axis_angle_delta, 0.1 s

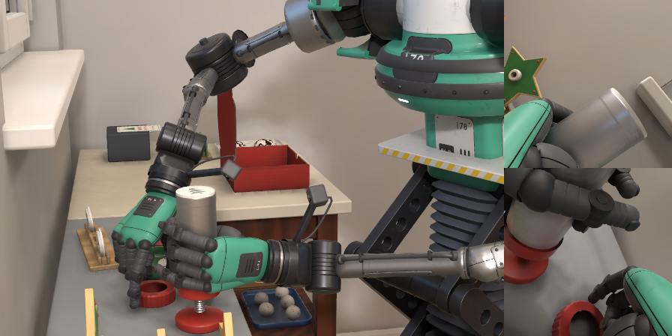R 501 -146 18, -1 0 -100, 90 44 -1, 52, tips 16 1 125, 15 92 126, 6 43 74, -9 41 66, -22 39 60. L 513 -70 128, 54 -82 19, -82 -56 -10, 5, tips 22 -26 126, 25 -56 122, 6 -37 103, -10 -35 100, -28 -75 110. Camera 967 813 453, -54 -81 -24, -83 56 -1

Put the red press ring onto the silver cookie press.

right position: 0.0 0.0 0.1; rotation: 0.01 -0.99 0.15 0.1; gripper: 4.5; thumb: -0.1 0.7 0.0; index: 0.0 -0.7 0.0; middle: 0.0 0.0 0.0; ring: 0.0 0.0 0.0; little: 0.0 0.1 -0.1
left position: 0.0 0.0 0.1; rotation: 0.83 0.56 -0.04 0.3; gripper: 0.0; thumb: 0.0 -1.6 -0.3; index: -0.3 0.9 -0.3; middle: 0.1 0.5 -0.9; ring: 0.1 0.6 -0.8; little: 0.0 0.0 0.0
